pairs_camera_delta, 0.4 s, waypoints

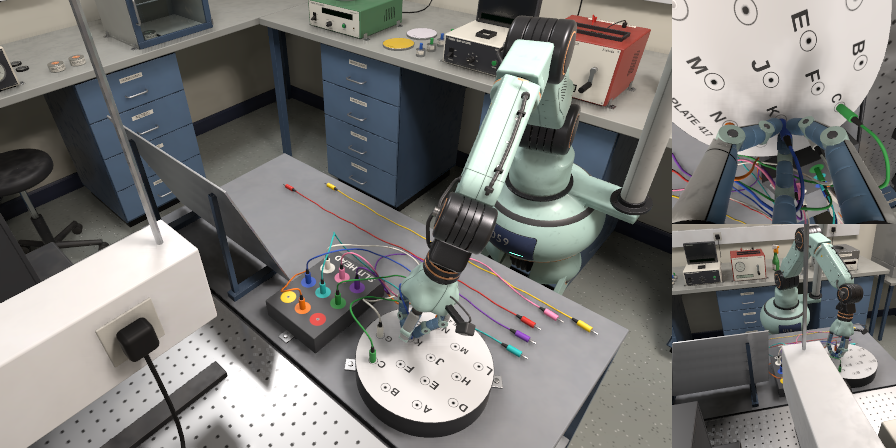R 132 187 869, -21 75 63, -97 -20 -9, 6, tips 0 -11 146, 9 6 146, -9 6 146. Base. Camera 766, -4 -78 -63

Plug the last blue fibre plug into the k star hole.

position x=-1 y=+8 z=+6 rotation rx=+0.2 ry=+0.0 rz=+0.0 grip=+23 thumb thumb_x=+0 thumb_y=+26 thumb_z=-17 index index_x=-32 index_y=-19 index_z=-28 middle middle_x=+30 middle_y=-19 middle_z=-27 | base forward=+0 left=+0 turn_left=+0.0
